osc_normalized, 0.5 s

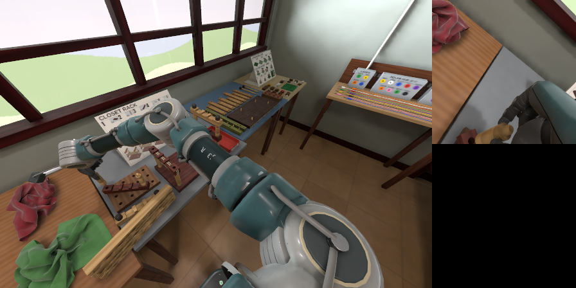R 706 80 151, 0 0 -100, 99 11 0, 8, tips 16 31 124, 16 62 125, 7 45 63, -10 43 56, -22 42 51. Base. Camera 116 -56 670, 53 -48 -70, -67 -74 0

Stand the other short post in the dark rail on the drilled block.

[0.001, 0.016, -0.069, 0.000, 0.000, 0.000, 1.00, 0.000, 0.000, 0.000, 0.000, 0.000, 0.000, 0.000, 0.000, 0.000, 0.000, 0.000, 0.000, 0.000, 0.000, 0.000, 0.000, 0.000, 0.000]
